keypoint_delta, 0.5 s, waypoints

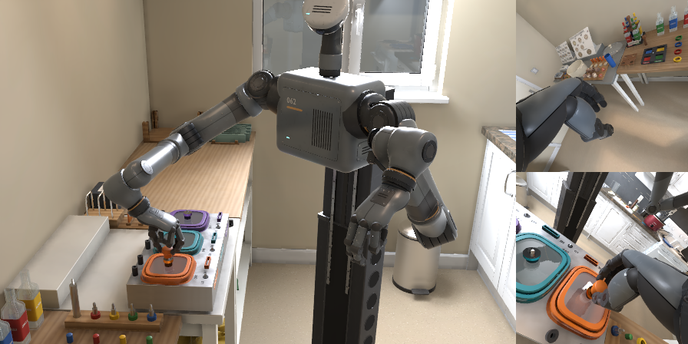R -248 749 1334, 2 100 4, 100 -2 -5, 22, tips 17 28 123, 25 66 125, 6 66 124, -14 42 56. L 215 527 929, 0 100 0, 72 0 70, 36, tips 17 -20 124, 26 -73 124, 6 -73 124, -13 -40 67. Base. Camera 1767, 0 36 93, 100 -1 0

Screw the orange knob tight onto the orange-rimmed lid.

R501502505513499490483501490t501512497i500493498m500493498r500500500 L500500500504501503498501496t500500500i500500500m500499500r500500500 B500500500
